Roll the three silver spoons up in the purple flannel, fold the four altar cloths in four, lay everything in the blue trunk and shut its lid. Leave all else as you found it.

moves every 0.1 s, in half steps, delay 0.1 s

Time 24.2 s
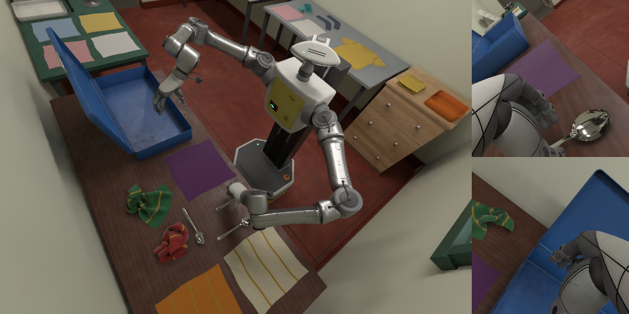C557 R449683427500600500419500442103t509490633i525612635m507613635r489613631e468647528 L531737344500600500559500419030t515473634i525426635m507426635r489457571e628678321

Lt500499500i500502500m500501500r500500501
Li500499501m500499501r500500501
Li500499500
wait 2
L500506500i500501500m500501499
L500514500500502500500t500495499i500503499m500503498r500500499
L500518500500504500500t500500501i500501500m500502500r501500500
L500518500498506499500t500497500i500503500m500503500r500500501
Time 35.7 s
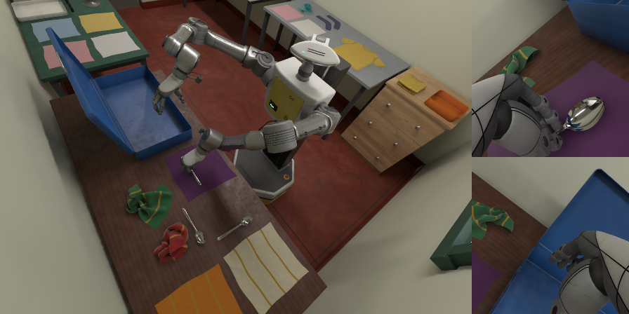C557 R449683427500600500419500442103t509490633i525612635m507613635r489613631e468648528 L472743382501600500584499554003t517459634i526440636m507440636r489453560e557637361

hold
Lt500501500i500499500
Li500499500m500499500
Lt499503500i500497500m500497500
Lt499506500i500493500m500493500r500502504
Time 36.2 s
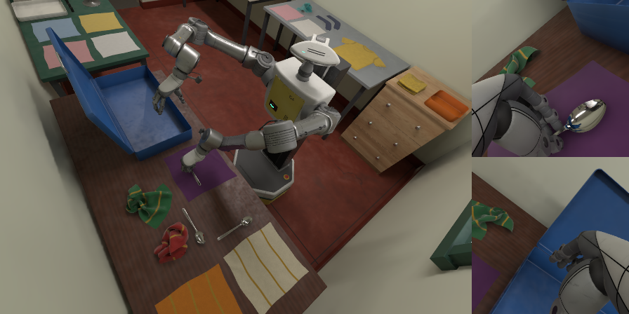C557 R449683427500600500419500442103t509490633i525612635m507613635r489613631e468648528 L472743382501600500584499554007t516462635i526438636m507438636r489453560e557637361

Lt499508500i500491500m500491500r500501505
Lr500501507
Lr500501506
Lr500501505
Lr500501504
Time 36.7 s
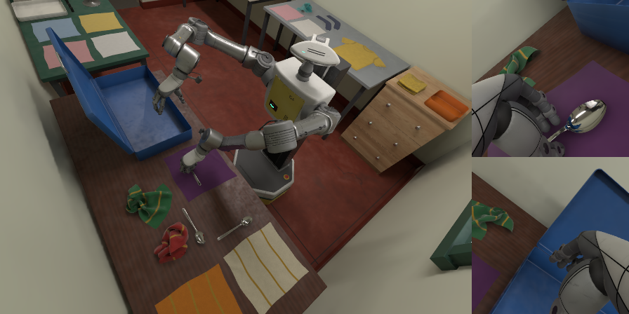C557 R449683427500600500419500442103t509490633i525612635m507613635r489613631e468648528 L472743382501600500584499554023t515469635i526430636m507429636r489456569e557637361

hold
hold
hold
L503476500
L504456498i500499500m500499500
L504448498t500501500e511464509
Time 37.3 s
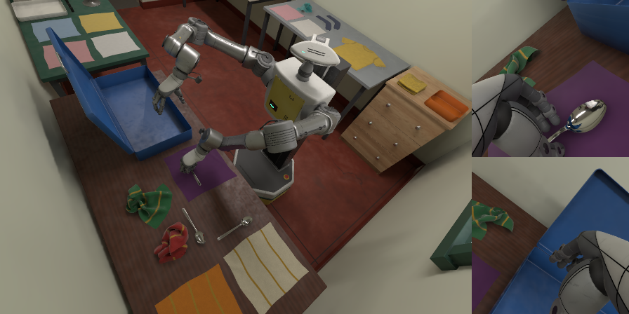C557 R449683427500600500419500442103t509490633i525612635m507613635r489613631e468648528 L472740382501600500584499554024t515469635i526429636m507429636r489456571e558634362

L507456495e511468509
L509464492500502500500e512476501
L514474488500504500500e516484492
L522478482500510500500e525486481
L528478474500516500500e534488470
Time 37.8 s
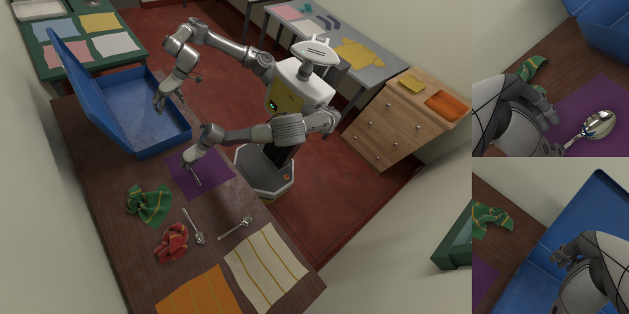C557 R449683427500600500419500442103t509490633i525612635m507613635r489613631e468648528 L474731380500600500585499552025t515470635i526429636m507428636r489456571e563627360

L537478466500522500500e545490459
L544482461500526500500e559500445
L549484454502530501500e569512435
R503498500 L552484450502534501500e574508439
L556486445500536500500e575504447
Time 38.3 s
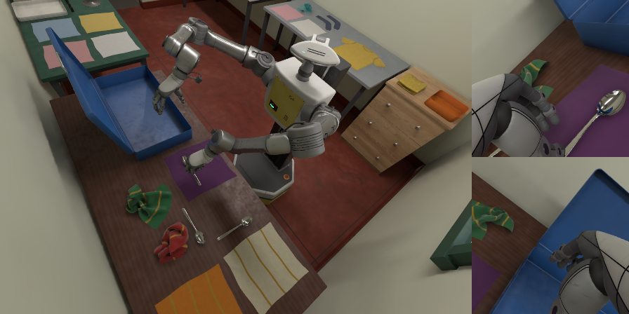C557 R449683427500600500419500442103t509490633i525612635m507613635r489613631e468648528 L484726370500600500595500532026t515470635i526429636m507428636r489456571e580626346

L558486446500538500500e578508449
L557488443500538500500e579512455
L556490442500538500500e572502467
L555492444501538498500e552488485
L549494447501536498500e531468506
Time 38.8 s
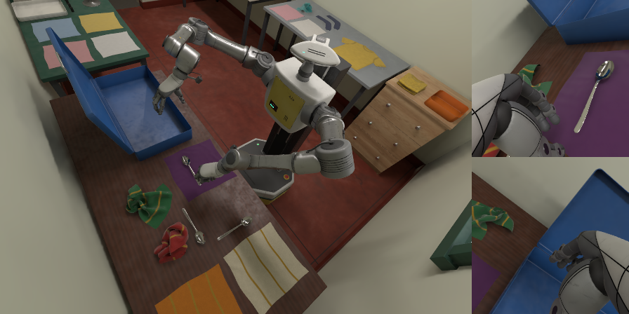C557 R449683427500600500419500442103t509490633i525612635m507613635r489613631e468648528 L499724356500600500600500498026t515470635i526429636m507428636r489456571e600627336

L542496454500530500500e510460520
L532496459497524500500e509480507
L530498465497524500500
L535504462498526499500
L540506455500528497500
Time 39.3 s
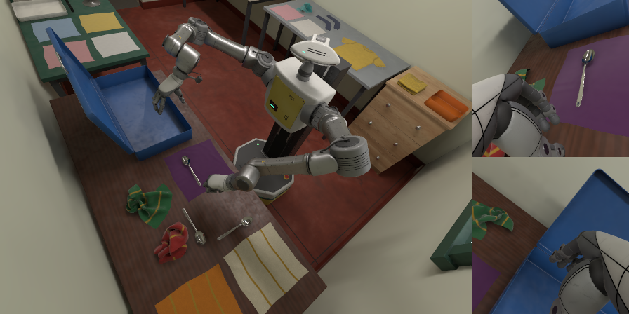C557 R449683427500600500419500442103t509490633i525612635m507613635r489613631e468648528 L508723344499600500596501472026t515470635i526429636m507428636r489456571e609628333

L543506452500530500500
L540508455500530500500
L539512454500530500500
L536514454498530499500e512548484
L537516453498530499500e504540488
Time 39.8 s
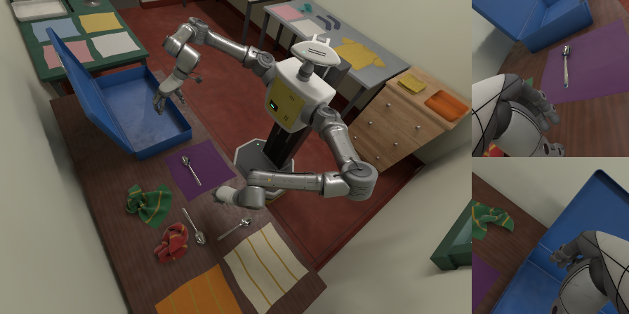C557 R449683427500600500419500442103t509490633i525612635m507613635r489613631e468648528 L518726332499600500586501448026t515470635i526429636m507428636r489456571e620644325

L537518453498530499500e500538490
L537522453500530500500e497542490
L536524454500530500500e491538493
L534526453498530499500
L534526453498528499500
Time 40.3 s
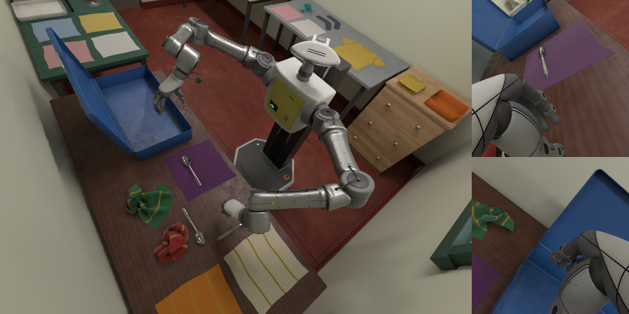C557 R449683427500600500419500442103t509490633i525612635m507613635r489613631e468648528 L527731319499600500568501427026t515470635i526429636m507428636r489456571e621653323

L536530454498528499500
L531526461498524499500
L518514481500514500500
L505502497
hold
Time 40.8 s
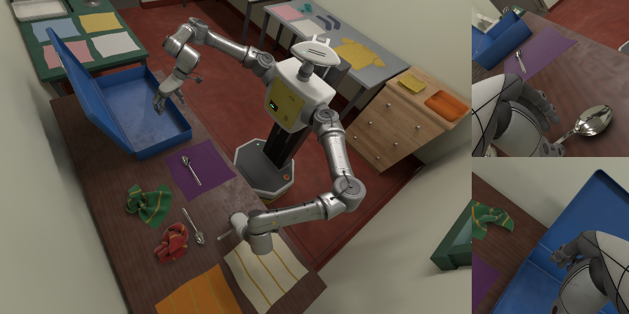C557 R449683426500600500419500442103t509490633i525612635m507613635r489613631e468648528 L534737310499600501553501415026t515470635i526429636m507428636r489456571e619660322

L500496503498500499500
L500500503
L502508504
L502514504500500497500
L501516506
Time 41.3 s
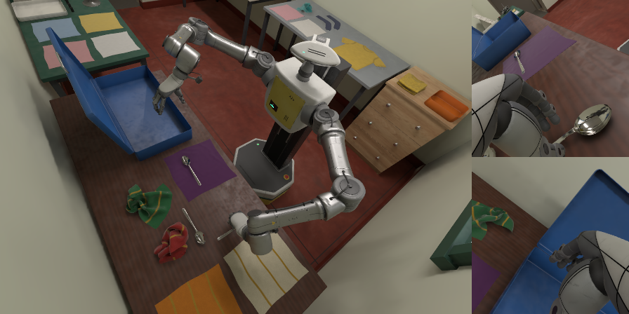C557 R449683427500600500419500442103t509490633i525612635m507613635r489613631e468648528 L534739310500600500553500415026t515470635i526429636m507428636r489456571e619660322

L501516506e484506500
L502518504
L502514504
hold
hold
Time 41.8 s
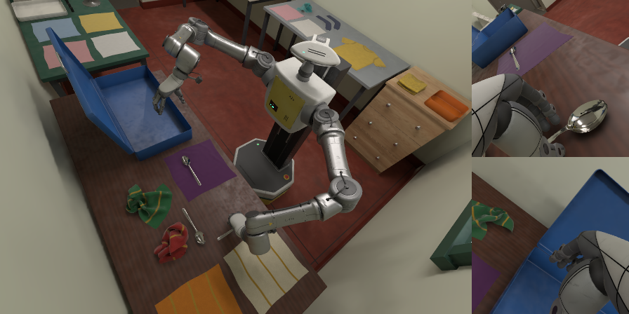C557 R449683427500600500419500442103t509490633i525612635m507613635r489613631e468648528 L534743311501600500553500415026t515470635i526429636m507428636r489456571e618661322

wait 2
Lt500497500i500502500m500502500
Lt501494500i500505500m500505500
Lt501494500i500506500m500506500
Lt501494500i499506500m500506500
Lt501495500i499506500m500506500
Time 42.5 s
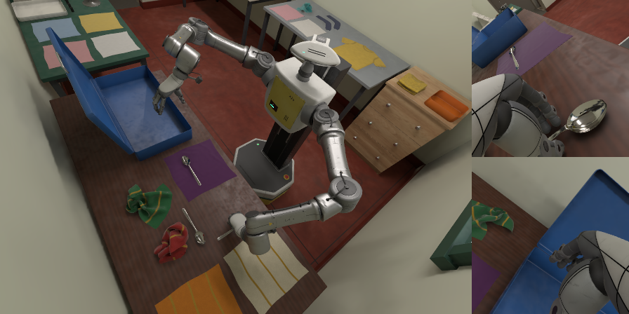C557 R449683427500600500419500442103t509490633i525612635m507613635r489613631e468648528 L534743311501600500553500415015t516465635i526434636m507434636r489456571e618661322

Lt501495500i500506500m500506500
Lt501495500i500506500m500506500
Lt501495500i500506500m500506500
Lt500497499i500502499m500502499
Lt501492497i499503498m500503497r500500498
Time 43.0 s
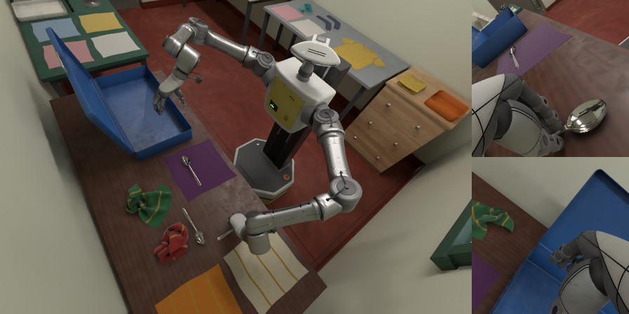C557 R449683427500600500419500442103t509490633i525612635m507613635r489613631e468648528 L534743311501600500553500415003t517460635i526441636m507441637r489456571e618661322

Lt501488495i499504497m499504496r500500497
Lt501489496i499504498r500500497
Lt501489496i499505498m499505498r500500497
Lt501490497r500500497
Lt501490497r500500497
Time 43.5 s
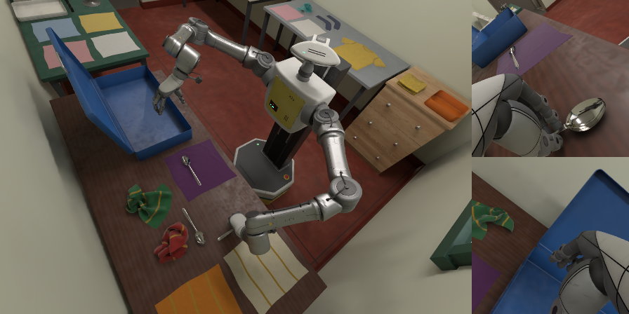C557 R449683427500600500419500442103t509490633i525612635m507613635r489613631e468648528 L534743311501600500553500415002t517459634i526441635m506441635r489456567e618661322

hold
Lt501490497m500505498r500499497
Lt501490497
L500488503t501490497r500499497
L500478503t500490497
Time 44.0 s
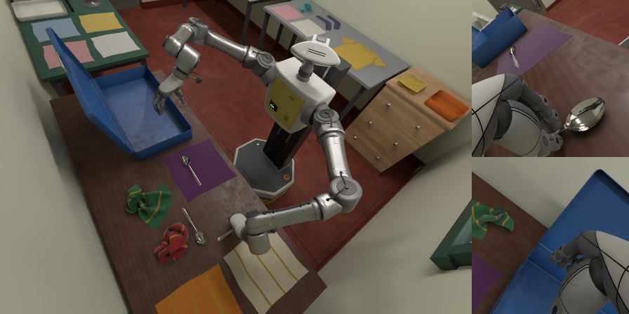C557 R449683427500600500419500442103t509490633i525612635m507613635r489613631e468648528 L534743311501600500553500415002t517459634i526441635m506441635r489455563e618661322

L502472504t500490496r500499498
L502474504t500490496
L500476503t500490497r500499499
L500478503t500490497
L495480509500496500500t500490497
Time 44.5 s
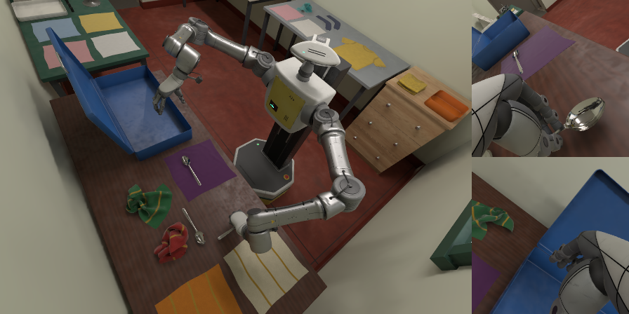C557 R449683427500600500419500442103t509490633i525612635m507613635r489613631e468648528 L534737311500600500553500415002t517459634i526441635m506441635r489454560e619659322

L490482515500492500500t500489497
L483482525500486500500t500489497
L477482533500482500500t500489497e495482503
L471482541500476500500t500490496e493474505
L464482548500472500500t500490496
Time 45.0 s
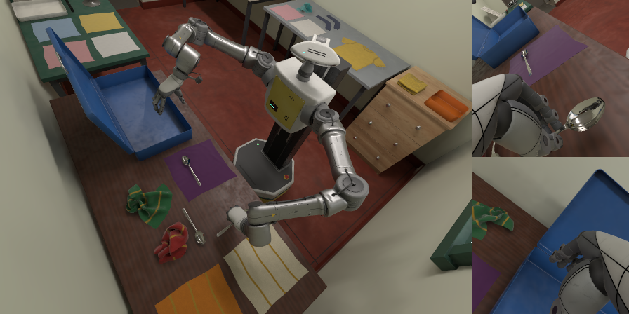C557 R449683427500600500419500442103t509490633i525612635m507613635r489613631e468648528 L530733317501600500562499422002t517459634i526441635m506441635r489454560e620654323

L461482553499470502500t500490496
L457484558499468502500t500490497
L455486561500464503500t500490497
L452488561500464503500t500490497e468456515
L452488561499464502500t500489497e455446521
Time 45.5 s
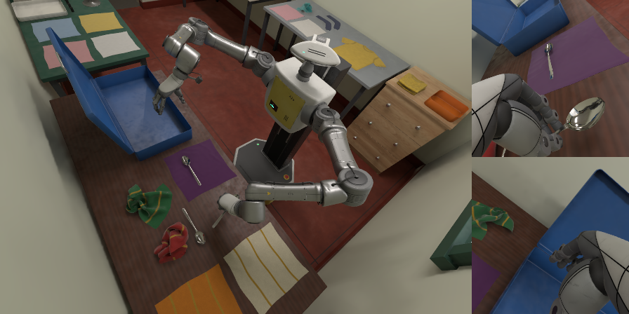C557 R449683427500600500419500442103t509490633i525612635m507613635r489613631e468648528 L518730331501600500583499444002t517459634i526441635m506441635r489454560e617645325

L452488561499464502500t500489497e446438529
L455492561500464500500t500489497e433430539
L457494555499466502500t500490496e424422552
L461496546499470502500t500490496e424432555
L470498545500476500500t500490496e447470532
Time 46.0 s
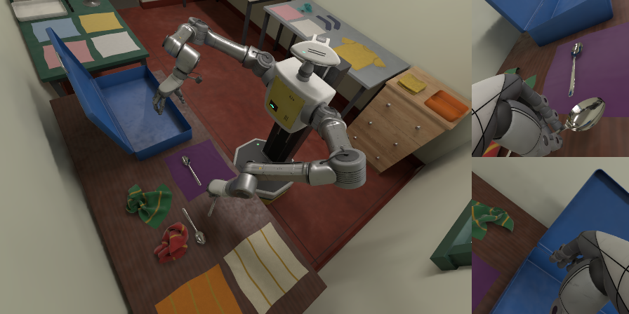C557 R449683427500600500419500442103t509490633i525612635m507613635r489613631e468648528 L506728345501600499596499472002t517459634i526441635m506441635r489454560e601626336

L471502546500476500500t499490497e477522497
L468504544500474503500t499490497e491556475
L465504541500472503500t499490497
L462504542500470503500t499489497
L463504544500470503500t499489497
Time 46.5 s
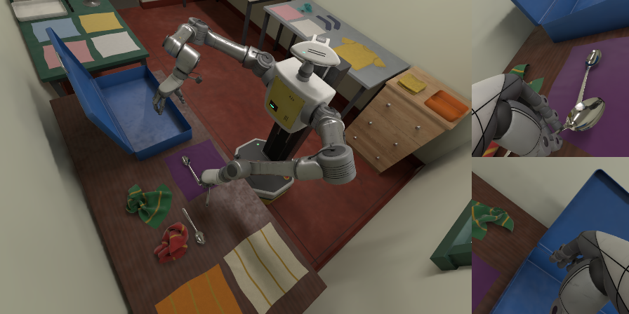C557 R449683427500600500419500442103t509490633i525612635m507613635r489613631e468648528 L497729356501600499600499495002t517459634i526441635m506441635r489454560e596635334

L463506544500472503500t499489497
L463508544502472501500t499489496
L463512544500472500500t499489496
L463512544499472502500t499490496e435520528
L464512546499472502500t499490496
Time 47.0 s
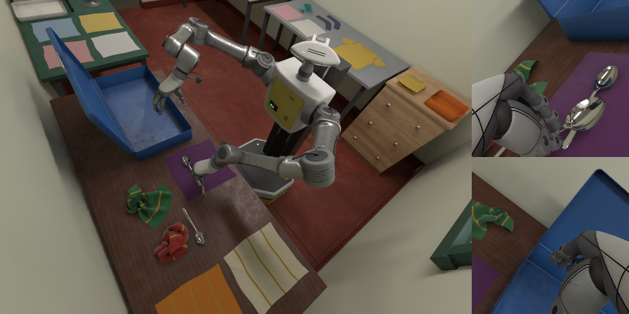C557 R449683427500600500419500442103t509490633i525612635m507613635r489613631e468648528 L486731368501600500598499521001t517459634i526441635m506441635r489454560e582642337

L463512544500472500500t499490496
L463516544500474500500t499490497
L463518544499474502500t499490497
L463520544499472502500t499490497
L470516535500476500500t499489497e447518542
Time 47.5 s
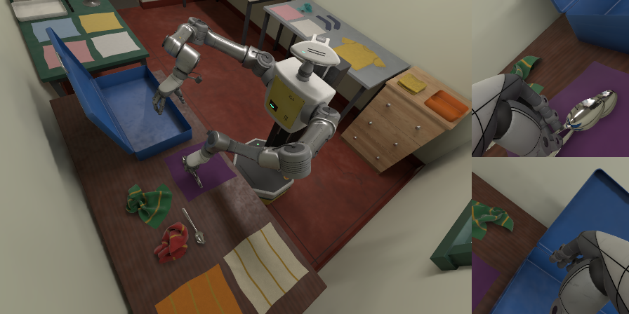C557 R449683427500600500419500442103t509490633i525612635m507613635r489613631e468648528 L476736379500600500589500545002t517459634i526441635m506441635r489454560e566648347

L485508519t499489497e470508525
Lt499489497
L504496498499500502500t499489496m500504498
Lt499489496
L503498500t499489496
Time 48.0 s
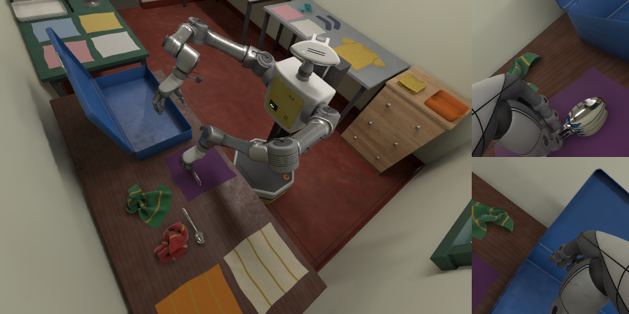C557 R449683427500600500419500442103t509490633i525612635m507613635r489613631e468648528 L473738383501600499586500552001t517459634i526441635m507441635r489454560e562648350

L503500500t498490496m500505498
L503504500t498490496
L504508498t498490497
L502510497t498490497
L502510497t498490497
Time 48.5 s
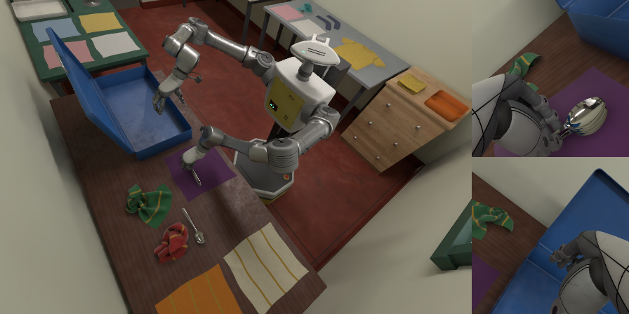C557 R449683427500600500419500442103t509490633i525612635m507613635r489613631e468648528 L473739383501600499586500552002t517459634i526441635m507441635r489454560e562650350

L501510498t498489497
L503508500t498489497
Lt498489496
Lt498489496
Lt498490496
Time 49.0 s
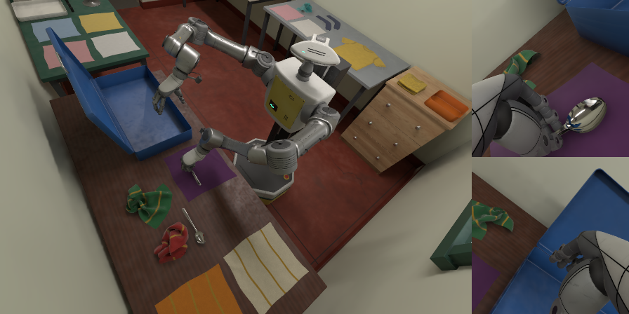C557 R449683427500600500419500442103t509490633i525612635m507613635r489613631e468648528 L473741382501600499586500552001t517459634i526441635m507441635r489454560e562651350

Lt498490497
Lt499494498i499503499m500503499
Lt500499500i500501500m500501500
Lt500501500i500499500m500499500
hold
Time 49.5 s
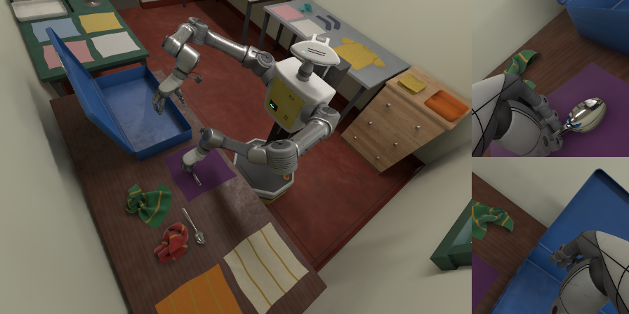C557 R449683427500600500419500442103t509490633i525612635m507613635r489613631e468648528 L473741382501600499586500552003t517460635i526440635m507440636r489454560e562651350

Li500499500m500499500
Lt500501500i500498500m500498500
Lt499504500i500495500m500495500
Lt499508500i500492500m500492500r500502505
Lt499509500i500491500m500491500r500503507
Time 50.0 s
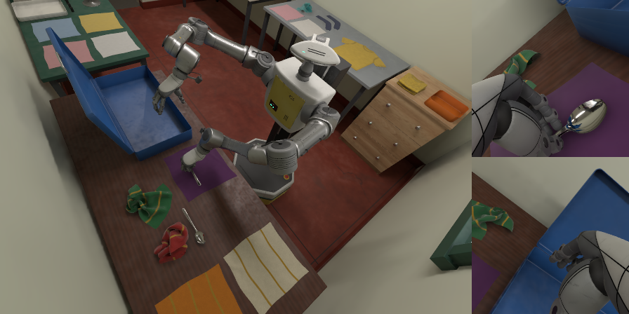C557 R449683427500600500419500442103t509490633i525612635m507613635r489613631e468648528 L473741382501600499586500552010t516463635i526436635m507436636r489454560e562651350

Lr500503507
Lr500501506
Lm499499500
hold
hold
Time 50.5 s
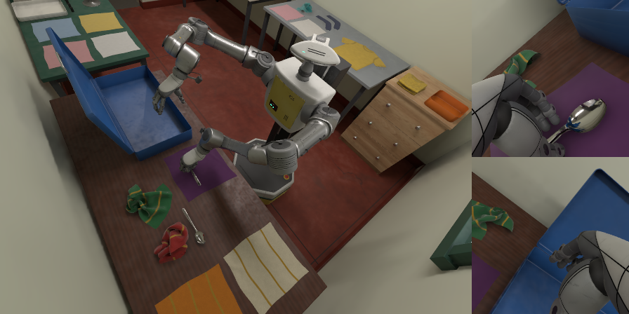C557 R449683427500600500419500442103t509490633i525612635m507613635r489613631e468648528 L473741382501600499586500552026t515471634i526429635m507428636r489457570e562651350

Lr500500501
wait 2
L504476498
L504454498
L504448495e510464503
L505456494
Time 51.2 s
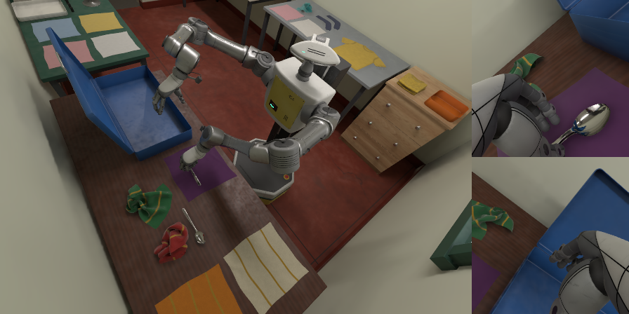C557 R449683427500600500419500442103t509490633i525612635m507613635r489613631e468648528 L473735382500600499586500552026t515471634i526429635m506428636r489457571e564646350

L507466485
L508474471
L514478447502498501500
L517480430
L521482415502496501500e542492469
